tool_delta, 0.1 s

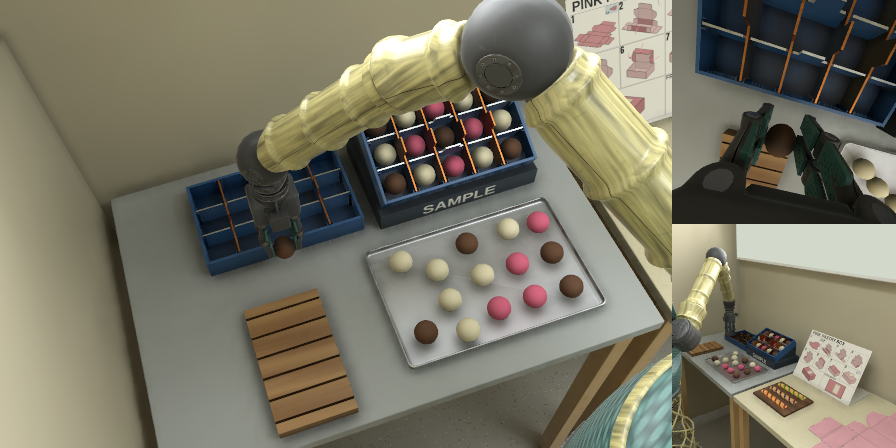R -165 1135 705, -1 100 -1, 95 1 30, 38. Base. Camera 2100, -5 84 54, 100 6 0

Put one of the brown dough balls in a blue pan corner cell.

R531456500500500504499 B500500500
